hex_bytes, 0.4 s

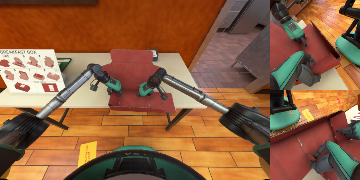R 92 513 364, 33 86 39, -89 42 -18, 28, tips 19 32 124, 18 45 123, -1 104 124, -10 43 56, -22 42 51. L -135 498 347, -18 98 0, -98 -18 0, 22, tips 15 -22 124, 15 -74 125, 6 -44 70, -10 -41 62, -22 -40 56. Base. Head 0 48. Camera 1349, 0 79 62, 100 0 0

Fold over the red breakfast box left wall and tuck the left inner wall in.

800800800800800800DE08008008008008008008008008008008008008008008007FF7E57C15168057AEE268087EC8007FF7F3807800800800800800800800800800800800800800800
